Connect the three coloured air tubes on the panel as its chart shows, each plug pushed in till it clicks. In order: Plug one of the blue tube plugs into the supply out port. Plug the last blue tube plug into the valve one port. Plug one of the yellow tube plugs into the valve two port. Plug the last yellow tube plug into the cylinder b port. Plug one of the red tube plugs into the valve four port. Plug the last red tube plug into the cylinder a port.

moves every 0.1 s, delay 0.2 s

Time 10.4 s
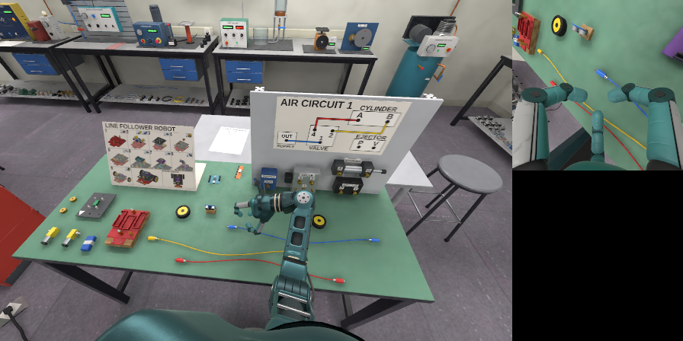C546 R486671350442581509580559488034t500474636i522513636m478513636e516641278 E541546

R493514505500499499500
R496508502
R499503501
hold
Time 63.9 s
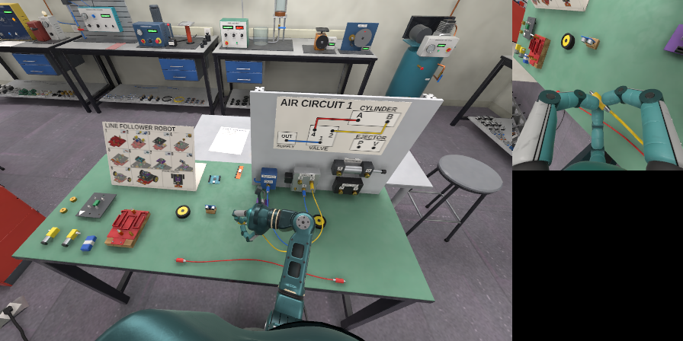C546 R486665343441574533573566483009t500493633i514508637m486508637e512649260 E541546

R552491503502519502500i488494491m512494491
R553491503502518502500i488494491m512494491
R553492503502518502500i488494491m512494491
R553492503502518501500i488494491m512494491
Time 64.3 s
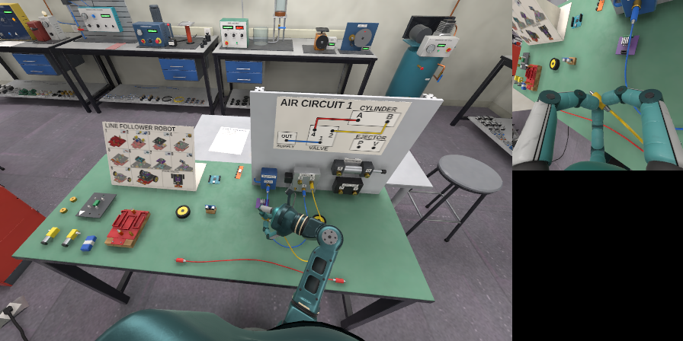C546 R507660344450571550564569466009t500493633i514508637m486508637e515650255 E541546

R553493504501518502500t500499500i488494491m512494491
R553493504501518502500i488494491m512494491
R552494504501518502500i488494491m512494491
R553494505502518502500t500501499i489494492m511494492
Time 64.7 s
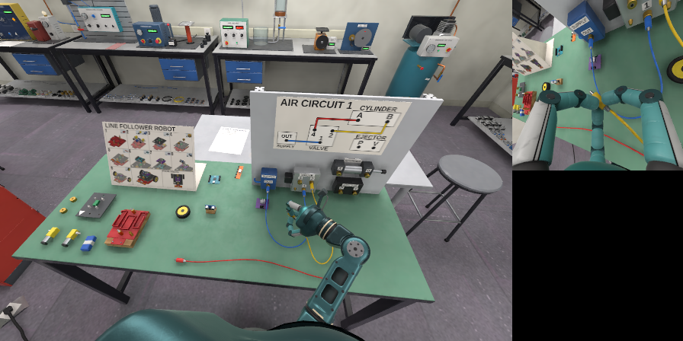C546 R530657346463568563551572453009t500493633i514508637m486508637e519650254 E541546

R553494506502517502500
R552494507501516502500
R543495507501513502500
R522498504
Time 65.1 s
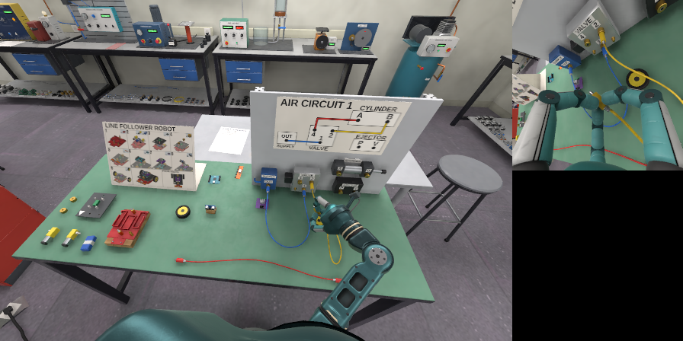C546 R552654348477565572535575444009t500493632i514508637m486508637e524648255 E541546

R506500501500503500500
hold
hold
R500500500
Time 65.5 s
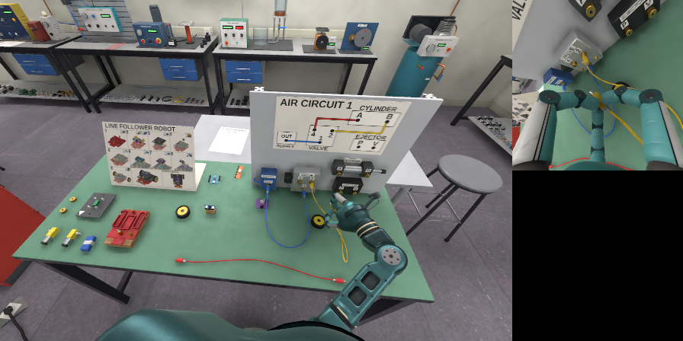C546 R564653349484564575527576441009t500493632i514508637m486508637e528647256 E541546

hold
hold
hold
hold
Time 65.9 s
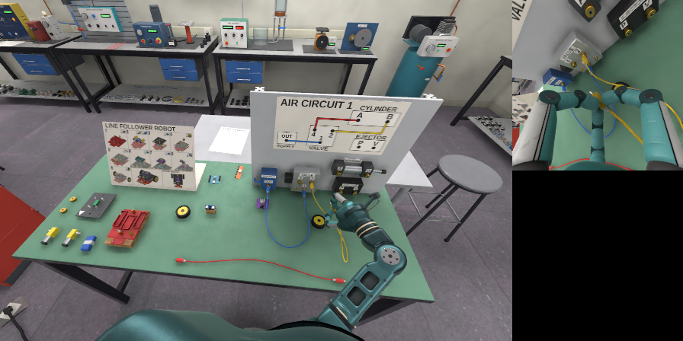C546 R564653350485564575527576441009t500493632i514508637m486508637e528647256 E541546

R501500500
R506499502
R512499505
R522497507499501501500
R531496509499503501500
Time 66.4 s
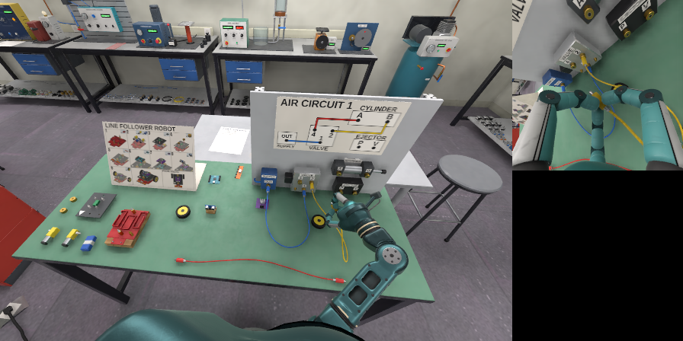C546 R566653350485564575527576441009t500493632i514508637m486508637e529647257 E541546

R541494510500508502500
R546494510500513502500
R548494512500515503500
R547494515501515503500
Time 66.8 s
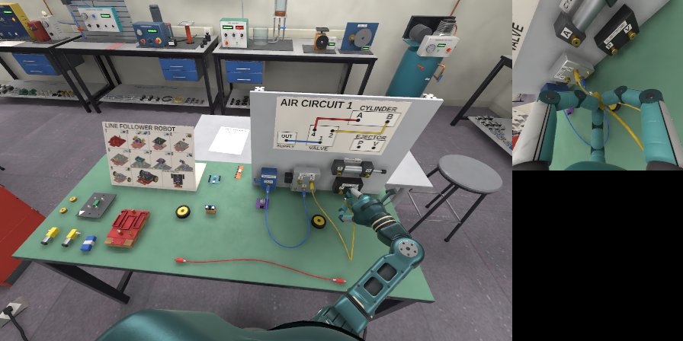C546 R580651354489564576520576438009t500493632i514508637m486508637e536643261 E541546

R544497522500514503500
R538502529499514503500
R528505534498512503500
R517507533498510502500
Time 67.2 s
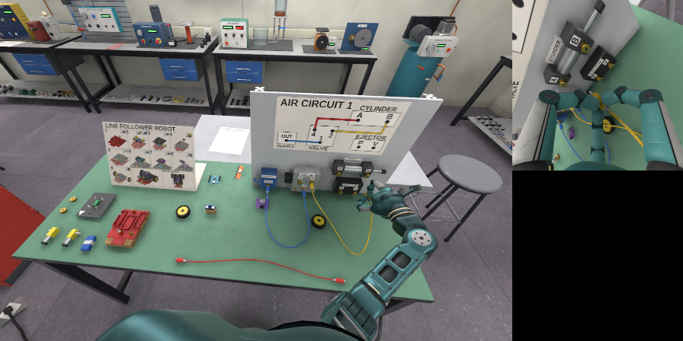C546 R599649361501564577504577436009t500493632i513508637m487508637e545636267 E541546

R508506526498506501500
R503505518498503501500
R501502510
R500500504500501500500
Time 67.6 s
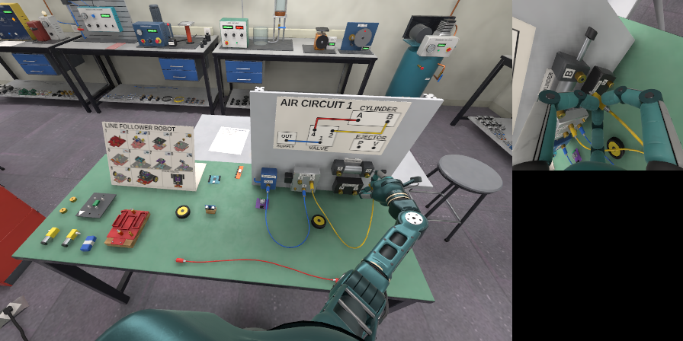C546 R606652373507566574494575434009t500493632i513508637m487508637e550629275 E541546

hold
hold
R500501503
R500501507
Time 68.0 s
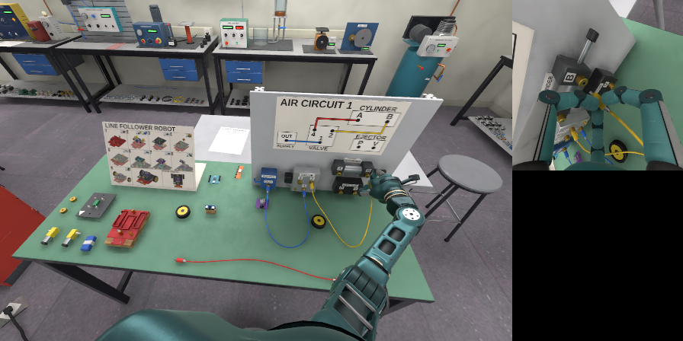C546 R606652375508567574493574434009t500493632i513508637m487508637e550627277 E541546

R501501509
R501501509
R501501508
R500500507
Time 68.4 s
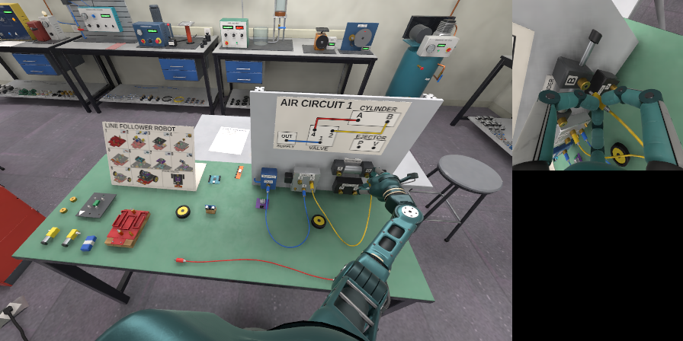C546 R607653377508567574493575434009t500493632i513508637m487508637e551625279 E541546

R500499507
R501499506
R501497505
R501494504t500500501
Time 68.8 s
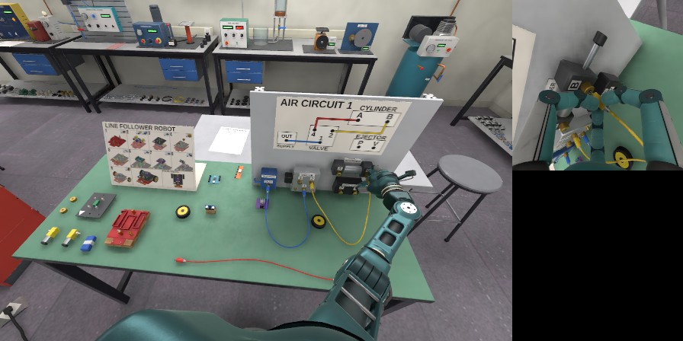C546 R607653380508567574493574434008t500493631i513508637m487508637e552622281 E541546

R501495504
R500496505
hold
hold
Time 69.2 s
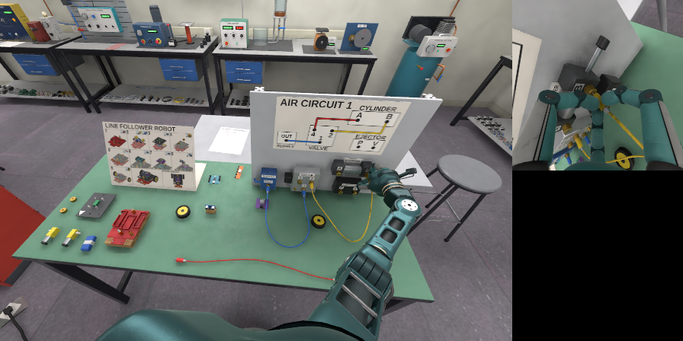C546 R607652382508567574493574434008t500493631i513508636m487508637e553621283 E541546

hold
R500500503
Rt500502500i488493491m513492490
R499500502t500506497i482489485m518489484
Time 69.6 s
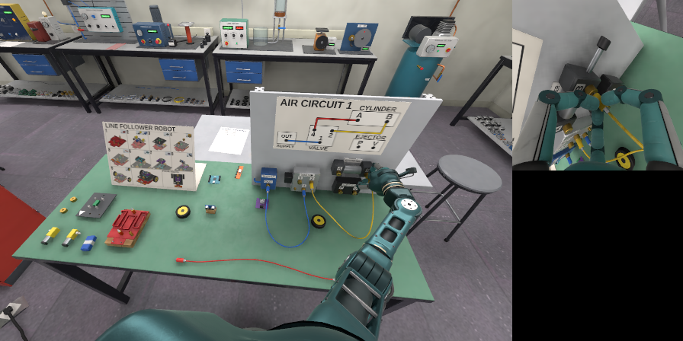C546 R607651382508567574493574434008t500493631i513508636m487508637e553621283 E541546

Rt500507496i481489483m520488482
R499500501t500507495
Ri480488482
hold
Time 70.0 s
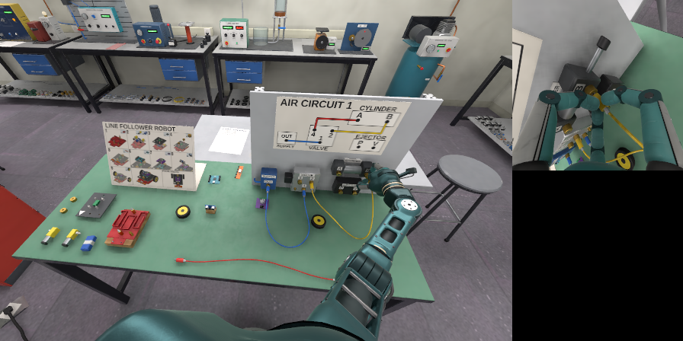C546 R607651382508567574493574434008t500494631i513508636m487508637e553621283 E541546

R499499502t500506497m520488481
R499499503t500505498
R499499504
R500498506
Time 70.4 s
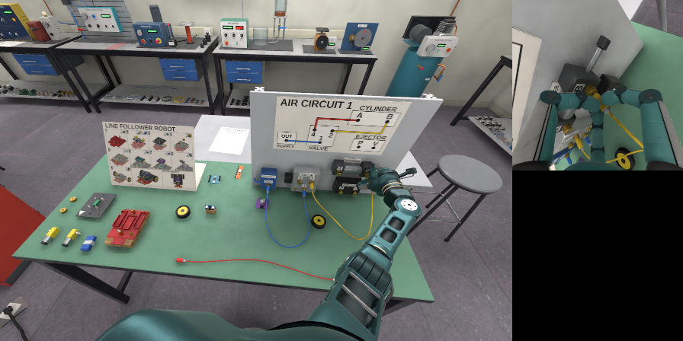C546 R607652382508567574493574433007t500496629i513507636m487508637e553621283 E541546

R500497506t500503500
hold
R499497505
Rt500502502i480489481m521488480
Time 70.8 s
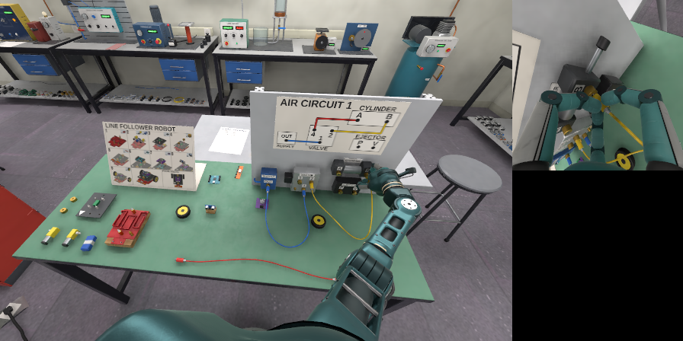C546 R607652382508567574493574433006t500497628i513507636m486508637e553620284 E541546

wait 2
R499496506
R499495508
R499495509t500501503i479489481m522488479
R499496509i479489480m522488479
R499496508
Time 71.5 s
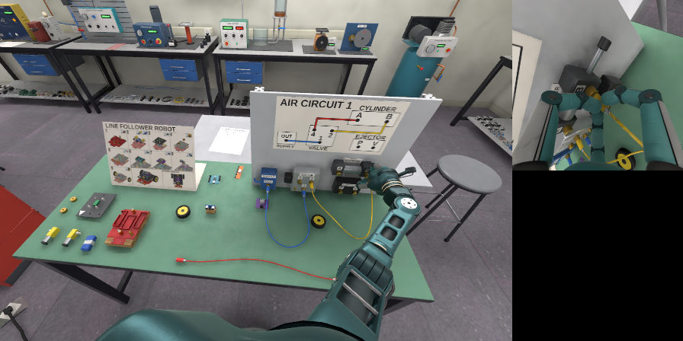C546 R607651383508567574493574433006t500497628i513507636m486508637e553620284 E541546

R499496507t500500503i479489480m522488478
Ri479489480m522488478
Rt500500504i479489480m522488478
Ri478490480m522488478
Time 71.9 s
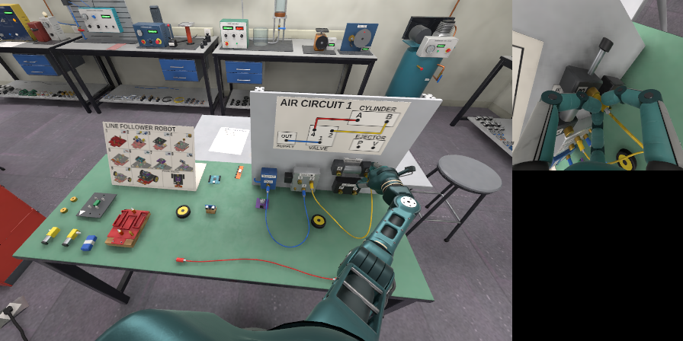C546 R608651384508567574493574433006t500497629i513507637m486508637e554619285 E541546

Ri478490480m523489478
R499497507t500500502i483492485m518491484
R499498504t500500501i493497496m507497495
R500499501t500499500i501500500m499500500
R500500500t500498500
R500500499t500497500i502501500m498501500
R499500497t500497500i503501500m498501500
Rt500492502i505503500m495503500
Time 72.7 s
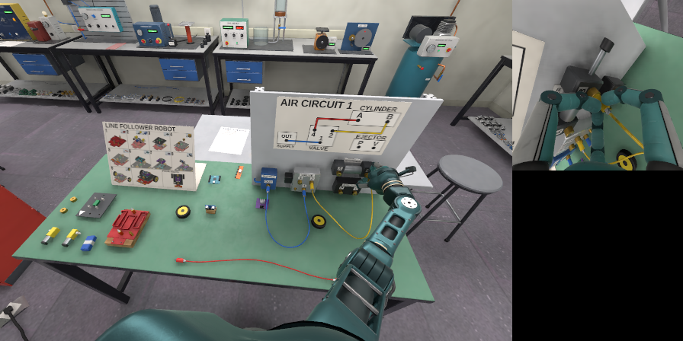C546 R608651383508567574493574434008t500496629i513508637m486508637e554619284 E541546

R500500498t500484506i509505500m492505500
R501500499t500485506i507504500m494503500
R500500500t500489505i504502500
hold
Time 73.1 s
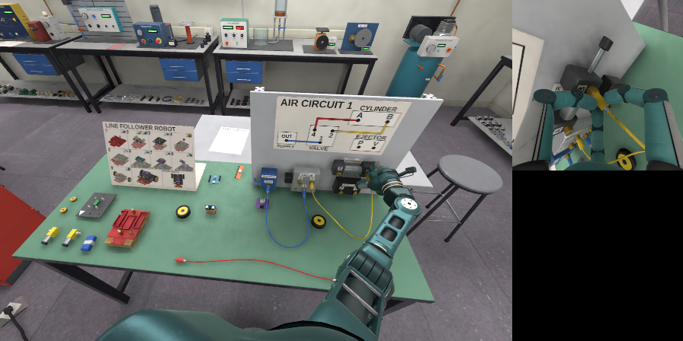C546 R607651382508567574493575434021t500487631i518511637m481511637e553620283 E541546

R500500499t500497501
R501500495
R502501490
R505503485
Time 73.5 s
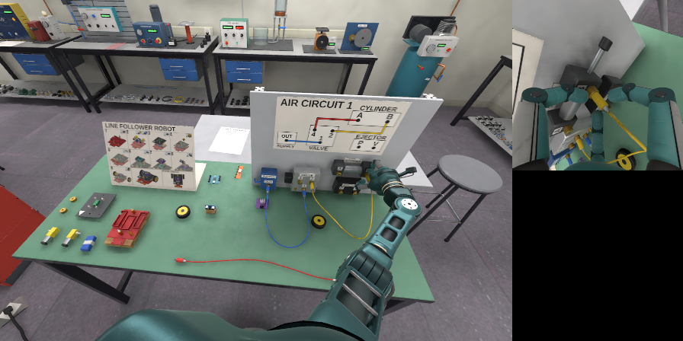C546 R607651382508567574493574434034t500476636i522513637m478513637e553620283 E541546

R507504479
R502500471502500499500
R495497463503499497500
R488496459500498493500
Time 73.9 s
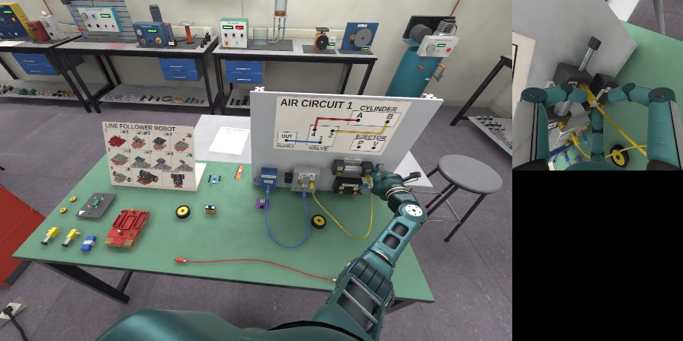C546 R609652376508567574493575434035t500475636i522513637m478513637e553624279 E541546

R485496459495497490500
R481499460491497489500
R479502463488498488500
R476504464486498488500
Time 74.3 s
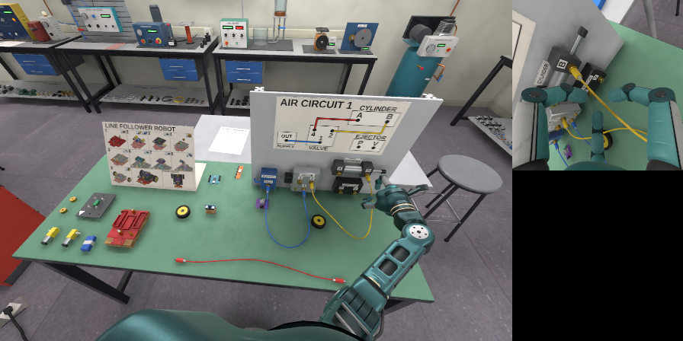C546 R605651360513566574501574433035t500475636i522513637m478513637e545636268 E541546

R475505466485498488500
R473506468485499489500
R472508470484499489500
R470509471484499489500
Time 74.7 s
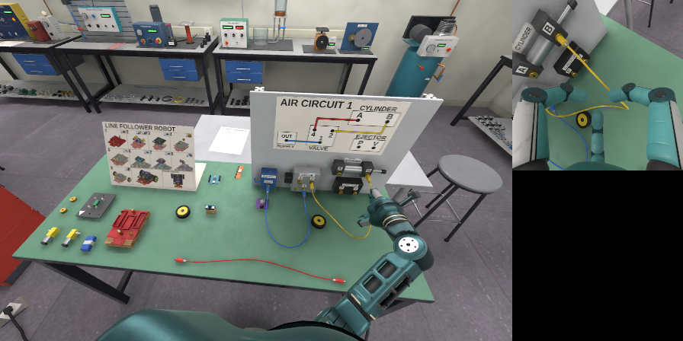C546 R596652345523576561515560421035t500475636i522513637m478513637e535643260 E541546

R470510472483500490500
R469511474483500490500
R469511475483500491500
R469513474483499491500
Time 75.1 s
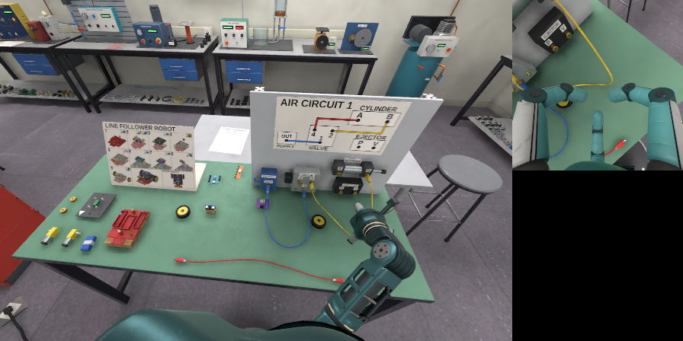C546 R584656332535583544523538410035t500475636i522513637m478513637e524648254 E541546

R470514474483499491500
R471516474483499492500
R472517475483500493500
R474520475483499493500
